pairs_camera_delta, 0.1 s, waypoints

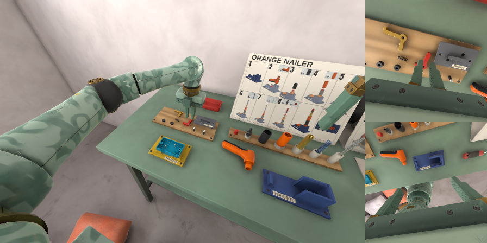R 321 18 228, 0 73 68, 92 27 -29, 110. L 33 -27 605, 0 73 68, 91 28 -30, 15. Base. Head 24 43. Camera 449, 0 -73 -69

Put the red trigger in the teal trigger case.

R: position x=-1 y=+1 z=+0 rotation rx=+0.5 ry=-0.1 rz=+0.1 | L: position x=-1 y=+13 z=+11 rotation rx=+0.0 ry=+1.7 rz=+1.6 | base forward=-1 left=+0 turn_left=+0.0 | head pan=-0.4 tilt=-0.2
